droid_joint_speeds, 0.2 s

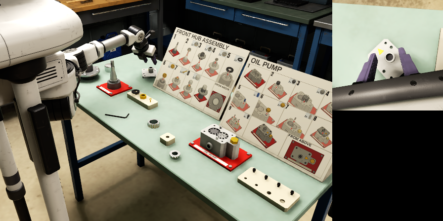R joints -55 85 82 54 109 58 -17, 959 363 74, 57 18 -80, 29 -96 0, 44. Torso joints 633. Base. Camera -131 -783 717, 62 59 -51, 69 -72 1

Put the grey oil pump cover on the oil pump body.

[0.02, -0.03, 0.01, -0.03, 0.01, -0.03, 0.01, 0.60, 0.000, 0.000, 0.000, 0.00]
